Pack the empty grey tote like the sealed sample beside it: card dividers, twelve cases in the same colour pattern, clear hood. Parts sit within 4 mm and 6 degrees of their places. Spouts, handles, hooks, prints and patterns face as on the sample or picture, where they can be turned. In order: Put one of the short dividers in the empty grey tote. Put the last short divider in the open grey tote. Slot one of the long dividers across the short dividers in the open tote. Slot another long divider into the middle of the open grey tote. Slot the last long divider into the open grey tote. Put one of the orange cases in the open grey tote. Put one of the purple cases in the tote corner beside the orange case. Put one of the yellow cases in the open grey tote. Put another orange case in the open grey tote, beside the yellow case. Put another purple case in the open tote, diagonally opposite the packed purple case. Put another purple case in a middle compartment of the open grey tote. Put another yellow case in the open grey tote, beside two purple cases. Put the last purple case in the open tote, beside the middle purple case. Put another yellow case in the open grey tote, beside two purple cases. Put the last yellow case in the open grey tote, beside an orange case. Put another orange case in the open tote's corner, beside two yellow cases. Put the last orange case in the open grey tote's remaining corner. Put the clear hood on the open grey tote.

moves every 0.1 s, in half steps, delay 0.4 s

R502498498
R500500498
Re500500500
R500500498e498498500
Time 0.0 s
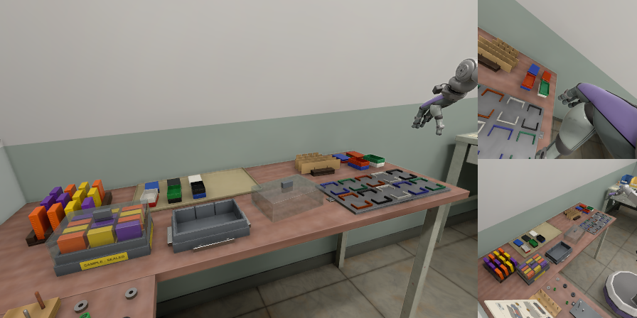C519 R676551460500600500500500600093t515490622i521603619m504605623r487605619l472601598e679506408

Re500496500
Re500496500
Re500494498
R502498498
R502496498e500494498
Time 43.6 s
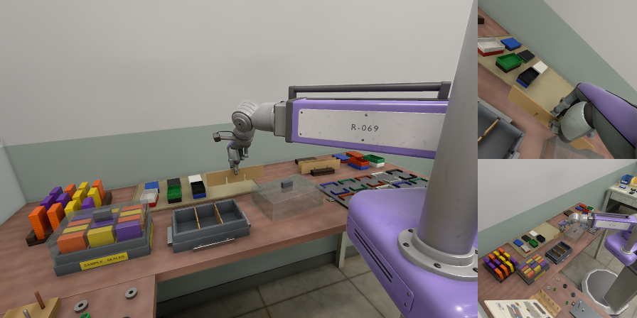C519 R489573426500600501473499596000t516539622i524554621m506555623r491530570l482531562e520523385

R459534460
R480526478
R493510493500498502500
hold
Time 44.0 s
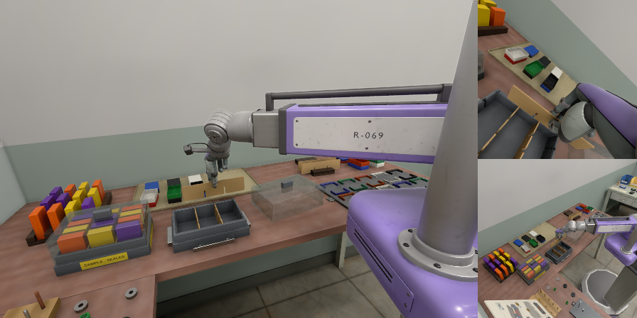C519 R473577411501600500471500596000t516539622i524554621m506555623r491530570l482531562e507526374

hold
hold
hold
hold
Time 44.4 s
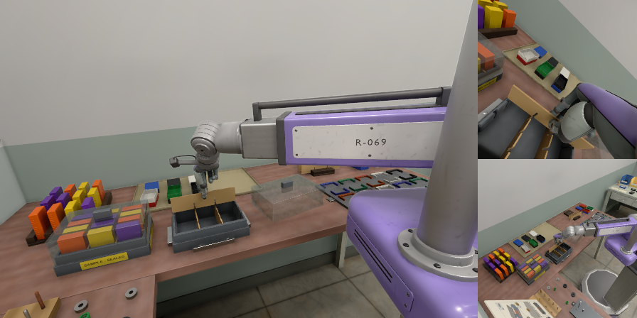C519 R469581407500600500471500596000t516539622i524554621m506555623r491530570l482531562e504529372

R504498503
hold
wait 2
R502506502498502500500
R501516504
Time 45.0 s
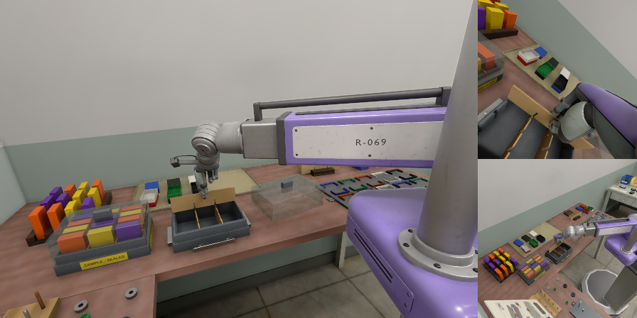C519 R469581407500600500470500596000t516539622i524554621m506555623r491530570l482531562e505529373

R501518504
R502514502498500500500
R502512500
R502512500
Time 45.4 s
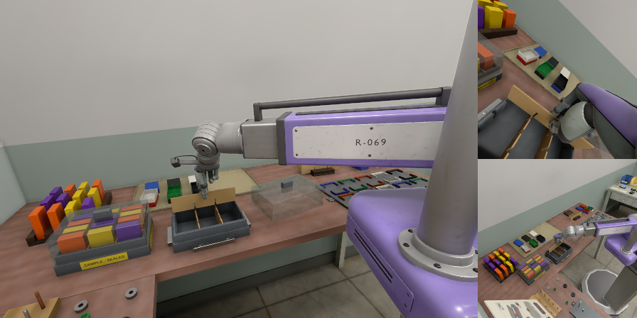C519 R469583408500600499471501596000t516539622i524554621m506555623r491530570l482531562e504530373

R502508498
hold
hold
hold
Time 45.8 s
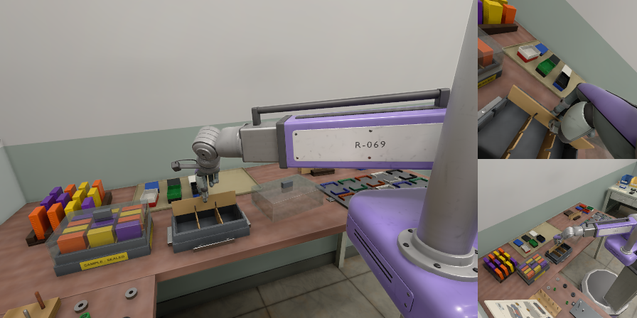C519 R469586408500600498471502596000t516539622i524554621m506555623r491530570l482531562e504533374

R502508500502500498500t501508497i499497499m500497499
R502520500t501511496i498495499m499495498r500500496l501500499
R502530500l501500497
R502536500i499494498m499495498r500499496l501500497
R502536500r500500496l501500497
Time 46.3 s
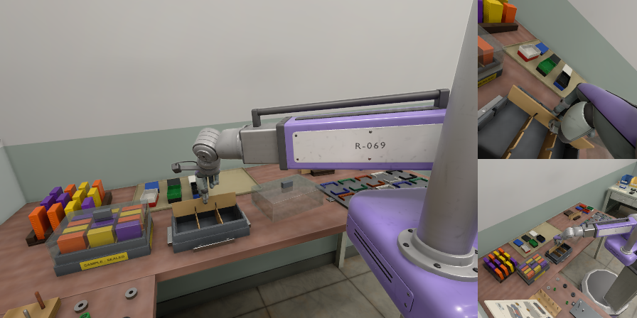C519 R469587408501600499471501596000t516539622i524554621m506554623r491530570l482531562e504533373

R502534500r500500496
R502526500r500500496
R502522500t501508497i499496499m500496498r500500498
R502516500t500503499i500499500m500499500r500500501l500500501
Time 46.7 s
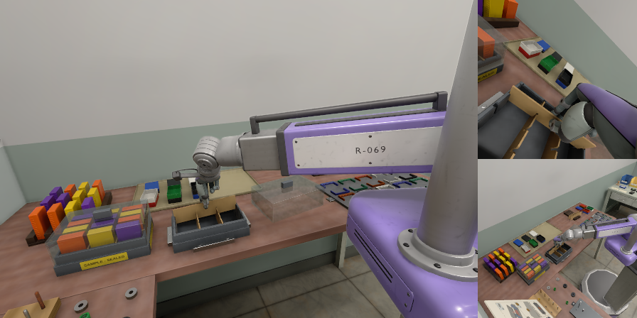C519 R469593408501600500471501596000t515540621i524554621m506554623r492529567l483531559e504539373

R502510500t500500499i500501500m500501500
Rt500499500
Rm500501500
Rt500499500i500501500m500501500
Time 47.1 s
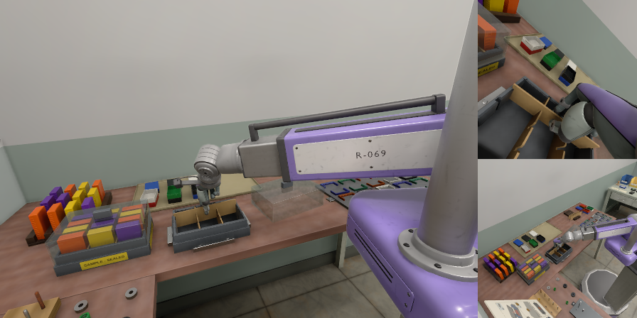C519 R469597408501600500471501596000t515540622i524554621m506554623r492529565l483531557e503542373

Rt500497500i500503501m500503500
Rt500495500i500507502m500505500r500500503l500500504
Rt500496500i500506501m500505500r500500505l500501505
Rt500498500r500499506l500501508
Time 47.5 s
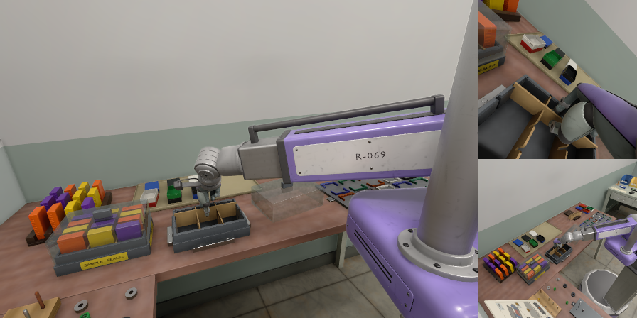C519 R469598408501600500471501596003t515538622i524555621m506556623r492529566l482531558e503543373

Ri500501500r500500505l500501505
R502486500m501503500l500501504
R502462500r500501503
R510442510l500501502
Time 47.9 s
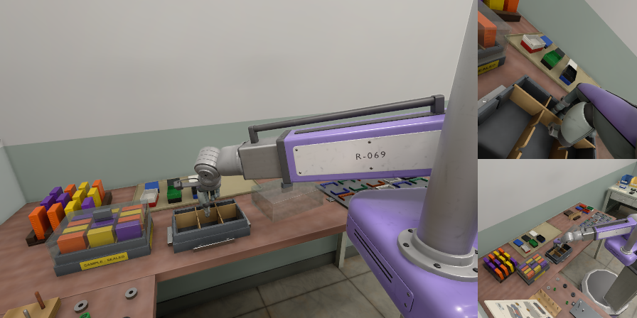C519 R469598408501600500471501596012t515534622i524561622m506560622r492529571l482531563e503542373

R526434525m500500501r499501502l500501502
R548444548500502500500r499502503l500500504
R569462568m500499500r500501502
R583482581r500501501
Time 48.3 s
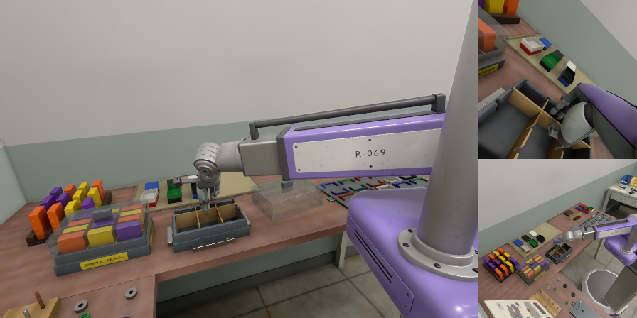C519 R469592408501600500471501596014t515534622i524562623m507562622r492529575l482532567e504538374

R588488586502502500500
R588492586
R588494586
R590496584500502500500
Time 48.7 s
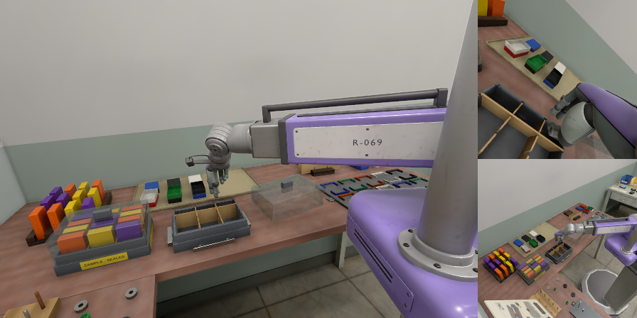C519 R481584420501600499472501596013t515534622i524562623m506562623r492531578l482532571e514531382

R592496582
R593498580
R593498580502502500500
R593500580502504500500
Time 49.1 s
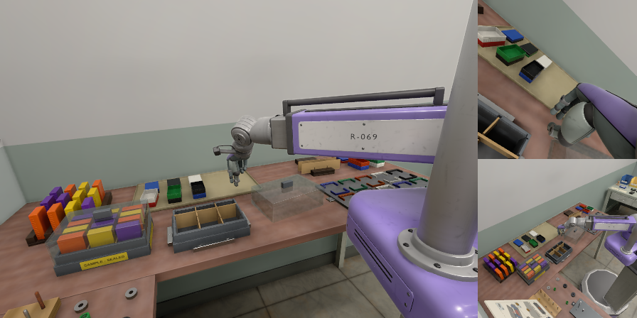C519 R497583436501600499473501596013t515534622i524562623m507561623r491531578l481532571e528530395

R595498581
R595500579
R595500579502502498500
R595500577
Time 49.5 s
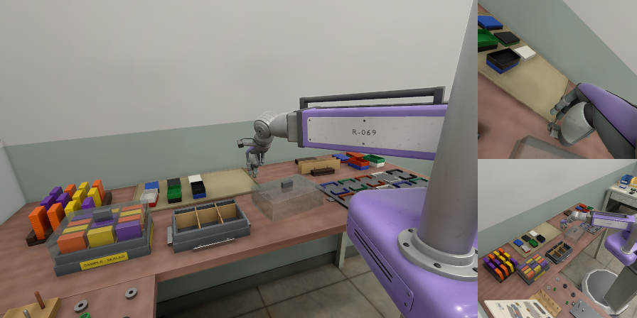C519 R515583452500600499474501597013t515534622i524562623m507561623r491531578l481532571e542530407

R596500575500504500500
R598500573
R598502573
R598500573502502498500
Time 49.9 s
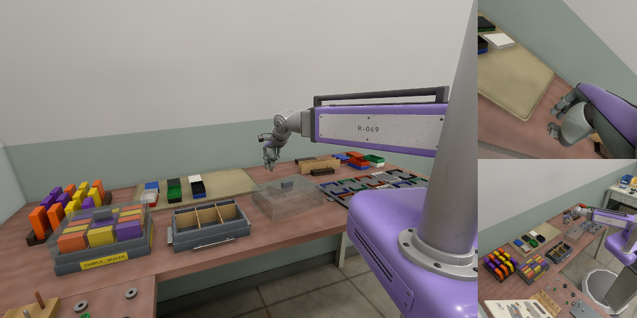C519 R532583467500600500475500597013t515534622i524562623m507561623r491531578l481532571e556531419

R599500571
R599500571
R599502569502502500500
R601502570
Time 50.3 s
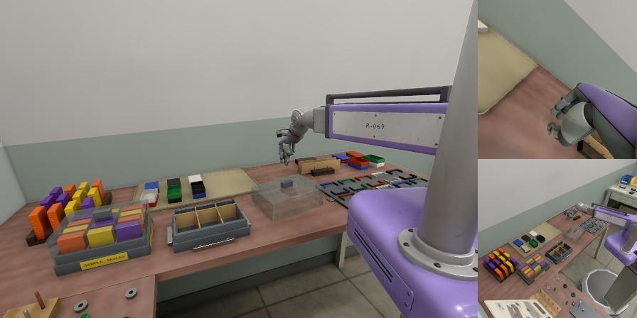C519 R551584481500600499477501597013t515534622i524562623m507561623r491531578l481532571e570531432

R601502568500504500500
R600502565
R596502563
R583508554
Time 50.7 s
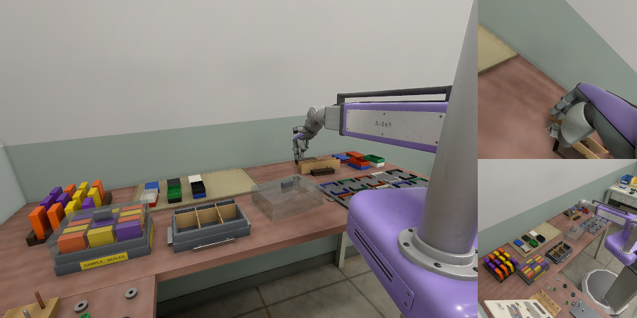C519 R570584495500600500478500597013t515534622i524562623m507561623r491531578l481532571e585532444

R567518543
R544520527
R522512512502502498500
hold
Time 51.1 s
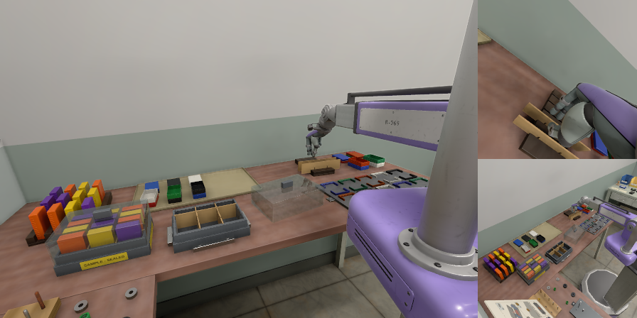C519 R587585508500600499479501598013t515534622i524562623m507561623r491531578l481532571e599533456

hold
R501498496500500500500
R500500498
R501510496
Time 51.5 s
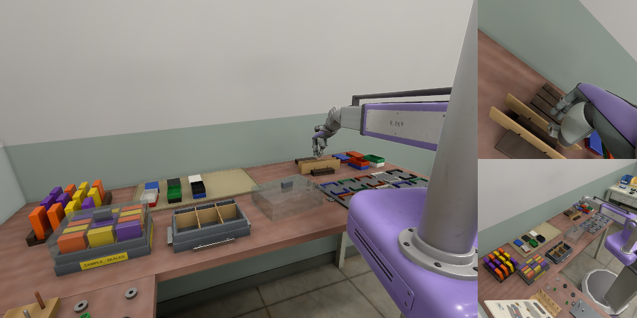C519 R593588512500600500480500598013t515534622i524562623m507561623r491531578l481532571e603535460

R499522496
R499530496
R498532498t500501500i500501500m500499500
R500526498t500504500i500498500m500495500
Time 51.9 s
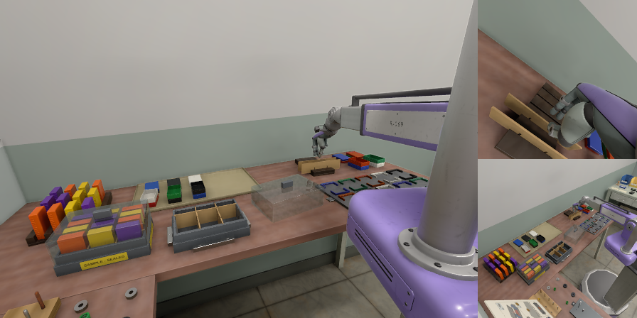C519 R593589511500600500480500598013t515534622i524562623m507561623r491531578l481532571e603536460

R502518498
R502506498t500504500m500495500
Rt500504500i500497499m500495500
Ri500495499m500495500
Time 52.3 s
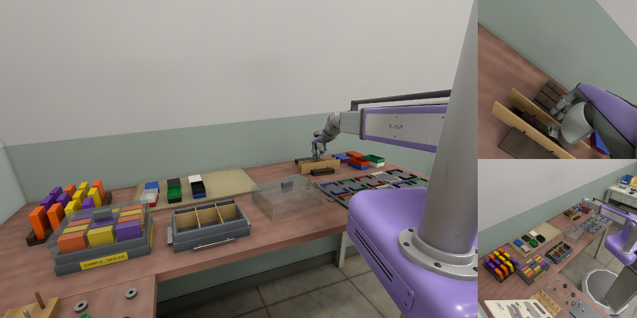C519 R592595511500600500480500598011t515535622i524562623m507560623r491531578l481532571e603541460

Rt500504500i500498499m500498500
Rt500499500i500501500m500500499
Ri500499500
Ri500496499
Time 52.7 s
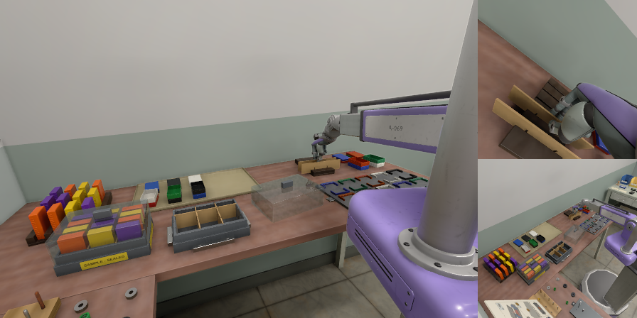C519 R593596511500600500480500598002t515539622i524558622m507554623r491531578l481532571e603542459

hold
Rt500503499i500499500
R501498496t501508498i499499500m499497499r500500498l501500499
Rt501512496i499497499m499495498r500499496l502499496
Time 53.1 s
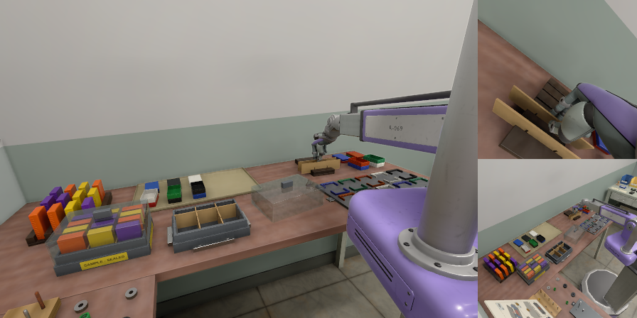C519 R593596511500600500480500598002t515537622i524555621m507555623r491531578l481532571e603542459

Rt501512495i499495498m499494497r500499496
Rt501511496i499494498m500493497r500499496l502499496
Rt501510496r500499496l502499496
Rr500499496l501499496
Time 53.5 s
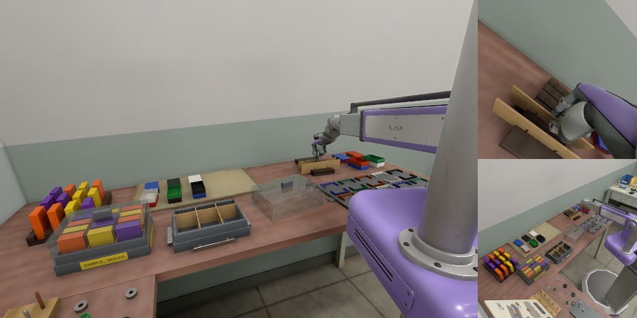C519 R593596511500600500480500598000t515540622i523555621m506555623r491531577l482532569e603542459

R500492498t501508497i499497499m499495498r500499496l501499496
R500480498t501507497m499496498r500499496l501500497
R502460498t500506498i499498499r500499496
R502440498t500505498i499497499m499497498r500499496
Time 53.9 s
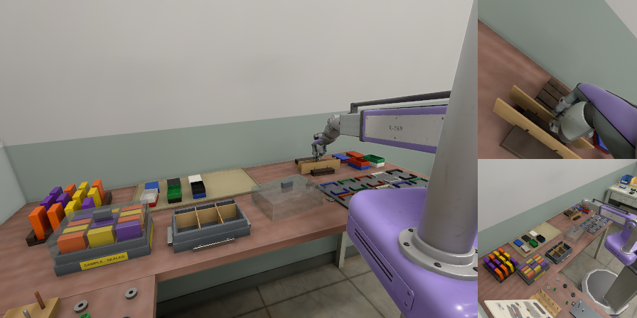C519 R593596511500600500480500598000t515540622i524554621m507554622r492530573l483530563e603542459

R493424493t500504499r500500497l500501500
R475416481i500497499m500497499
R449426466r500501499l500501502
R422450449500498500500i500498500m500498500
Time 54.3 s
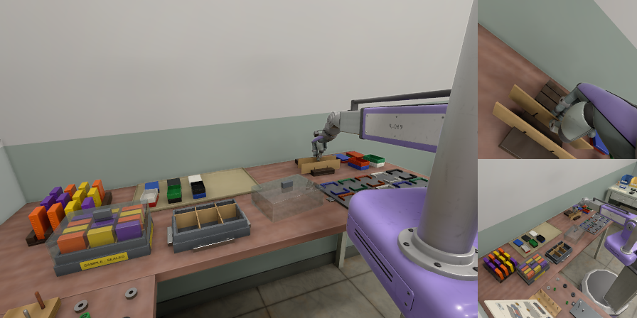C519 R593590511500600500480500598000t515540622i523555621m506554622r492529569l484530560e603537459

R402470437r500501500l500500503
R395484431m500497499
R395486430500498502500t500504498r499500500
R395488430
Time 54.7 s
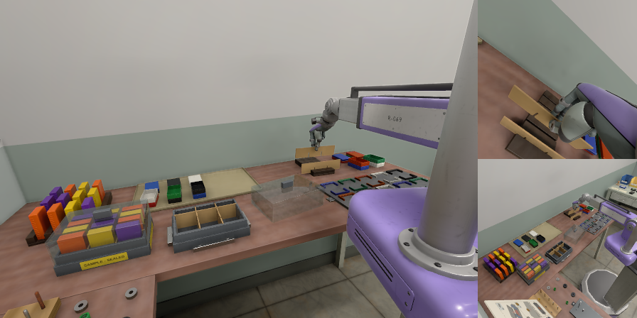C519 R584577505500600500479500598000t515539622i524554621m506554623r492529568l483531560e596526454

R398488428500496502500
R398488426l501501502
R401488422
R403488421500498502500
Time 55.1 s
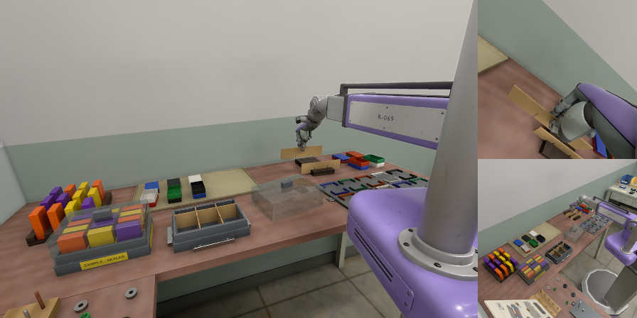C519 R561574491500600500478500598000t515539622i524554621m507554623r492530569l482531562e580524441

R403488419
R403488421498496500500
R403488419
R406488417
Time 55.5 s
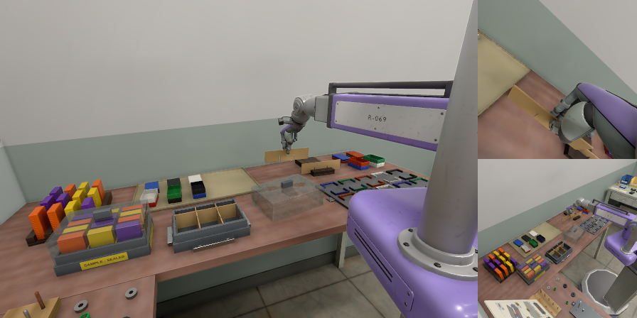C519 R544572478500600501477499597000t515539622i524554621m507554623r492530570l482531563e564522428

R408490416500498502500
R411494412500496502500
R413498410
R413502409
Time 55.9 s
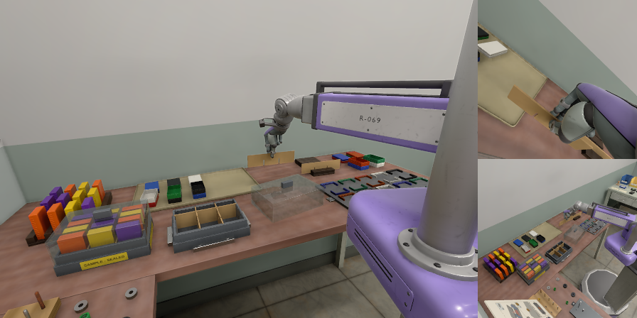C519 R525570463501600500476500597000t515539622i524554621m507554623r492530570l482531563e550520415

R414506407498498502500
R418510407
R422514406500496502500
R423514402
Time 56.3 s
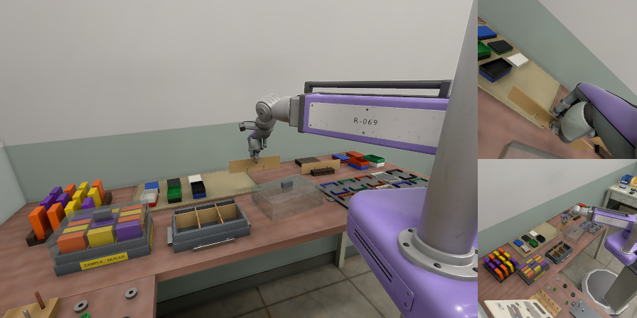C519 R508570446500600501474500597000t515539622i524554621m507554623r492530570l482531563e537520402

R423514400t501504499i500499500m499497498r500500499
R425514401498498500500
R429516403
R432518408498498502500
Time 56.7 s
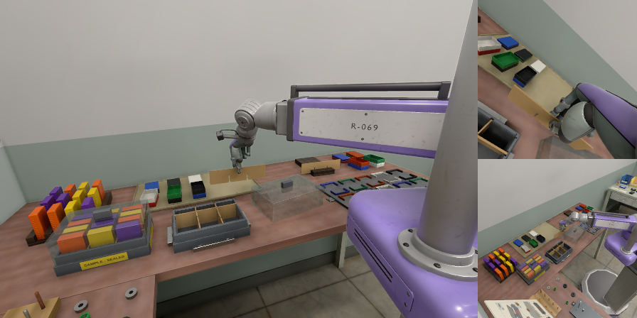C519 R492572427500600501472499596000t515539622i524554621m507554623r492530570l482531563e525522387

R441524422
R455532439
R472530462498498500500
R487518481
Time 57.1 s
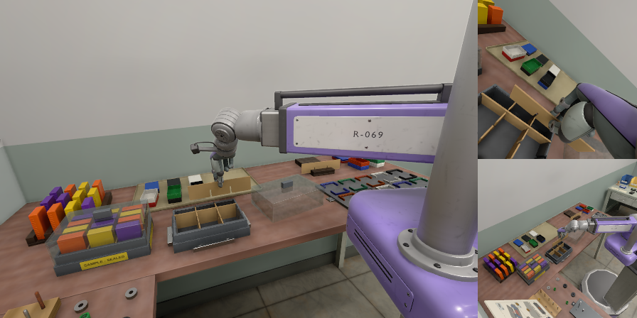C519 R478576409500600501472499596000t515539622i524554621m506553622r492530570l483531563e513525373

hold
hold
hold
hold
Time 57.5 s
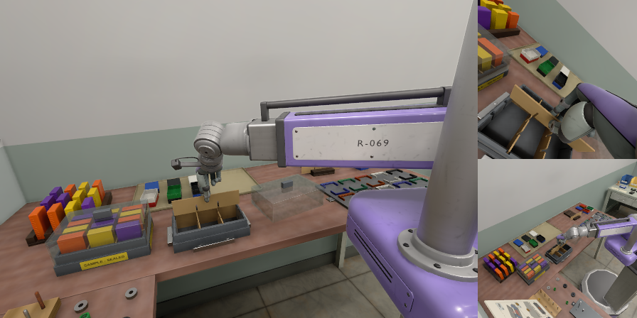C519 R471581400500600500471500596000t515539622i524554621m506553622r492530570l483531563e507529366

hold
R504498503
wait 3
R501508504496496501500t499504499m500498500
R503516507491490502500
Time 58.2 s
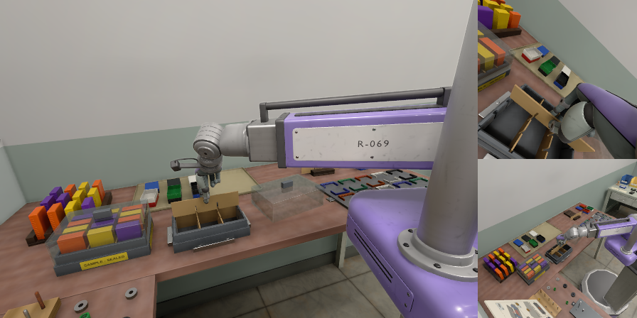C519 R471581400500600500471500596000t515539622i524554621m506553622r492530570l483531563e507529367

R503514507
R502506502496496501500
R502504500
R502506500
R502510500
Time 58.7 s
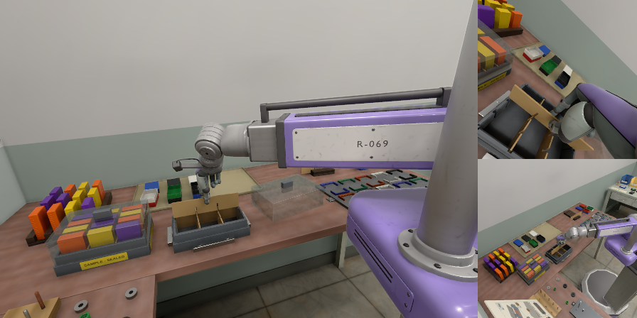C519 R471583401499600497467503594000t514539622i524554621m506554623r492530570l483531563e509530369

R502512500
hold
hold
hold
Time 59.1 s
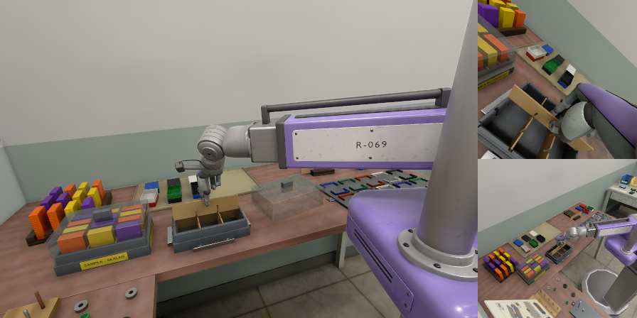C519 R471585401499600495467504594000t515539622i524554621m506554623r492530570l483531563e508531369

R502492500500502498500
R504482499500504498500
R504480499
R506482499
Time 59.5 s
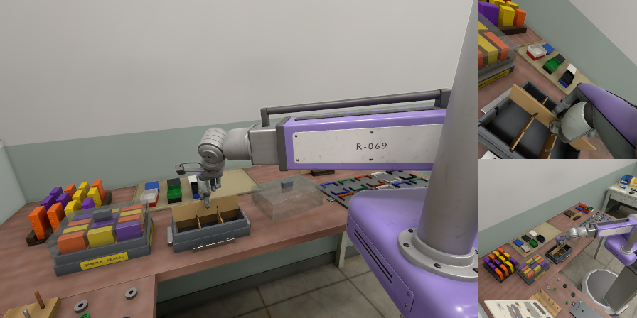C519 R471586401499600495467504594000t514539622i524554621m506554623r492530570l483531563e508532369

hold
R504494501
hold
hold
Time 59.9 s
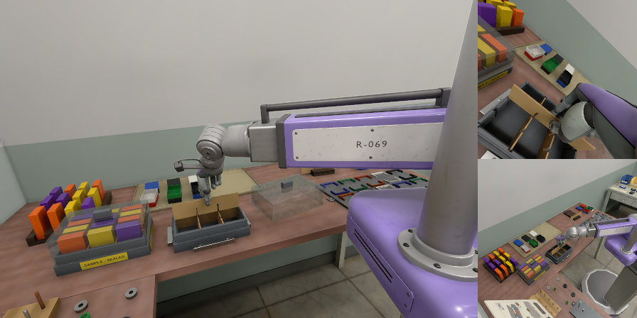C519 R472583401500600496468504595000t514539622i524554621m506554623r492530570l483531563e508530369

R500504500504500501500
R500508500506502501500
R500512500
R502512500
R502512500
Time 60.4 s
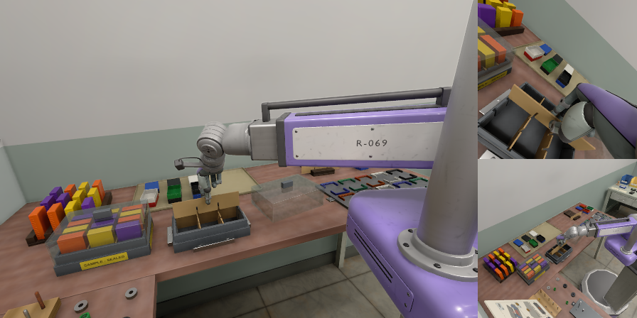C519 R472583401500600497468503595000t514539622i524554621m506554623r492530570l483531563e508530369

R502512500
R502508500
Rt501504498i499498499m500498498
hold
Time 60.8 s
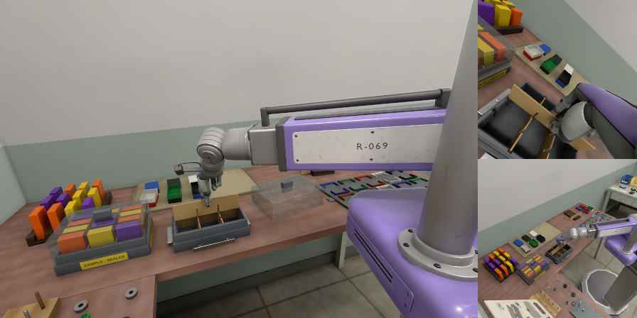C519 R472585401500600498469502595000t514539622i524554621m506554623r492530570l483531563e508532368

hold
hold
R500508498504500501500t501508498i499496499m500495498
R501520496506500501500t502511496i499495498m499494497r500500496l501500498
